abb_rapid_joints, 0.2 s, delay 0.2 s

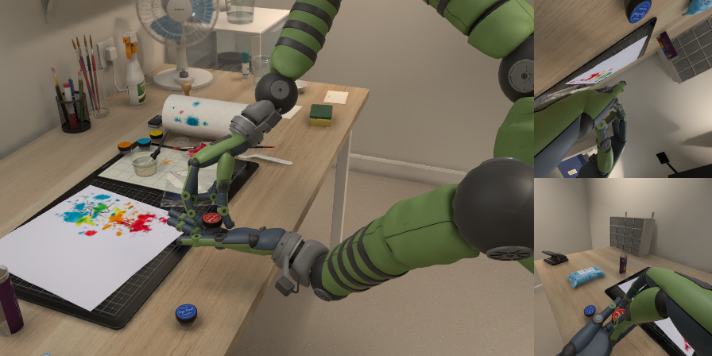R joints 70 36 43 123 -23 -14 -5, 576 -400 124, 23 42 -88, 96 -26 13, 22, tips 16 14 147, 15 65 143, 6 35 76. L joints -29 99 19 72 -28 -77 159, 581 -394 192, 39 -42 82, -48 67 57, 31, tips 63 -122 85, 27 -162 113, 4 -174 119. Torso joints 475. Camera 821 330 646, -37 -78 -50, -90 43 1
T_ROB_R: MoveAbsJ [70.4,36.0,42.7,123.2,-23.0,-13.9,-4.5], vmax, fine, tool0;
T_ROB_R: g_MoveTo 21.5;
T_ROB_R: Set_thumb [15.9,13.7,146.8];
T_ROB_R: Set_index [14.8,65.0,143.5];
T_ROB_R: Set_middle [6.3,35.4,76.3];
T_ROB_L: MoveAbsJ [-28.7,98.7,18.7,72.4,-27.7,-76.6,158.7], vmax, fine, tool0;
T_ROB_L: g_MoveTo 30.8;
T_ROB_L: Set_thumb [63.1,-122.1,84.6];
T_ROB_L: Set_index [26.9,-162.0,112.5];
T_ROB_L: Set_middle [4.0,-173.7,118.9];
Set_torso [475.0];

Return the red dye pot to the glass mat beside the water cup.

T_ROB_R: MoveAbsJ [71.5,34.4,44.2,123.4,-22.7,-12.8,-3.5], vmax, fine, tool0;
T_ROB_R: g_MoveTo 6.9;
T_ROB_R: Set_thumb [14.9,22.0,147.4];
T_ROB_R: Set_index [15.6,56.3,140.8];
T_ROB_R: Set_middle [6.3,35.5,71.8];
T_ROB_L: g_MoveTo 30.6;
T_ROB_L: Set_thumb [62.7,-121.8,84.7];
T_ROB_L: Set_index [27.0,-161.5,113.0];
T_ROB_L: Set_middle [4.0,-173.8,118.8];
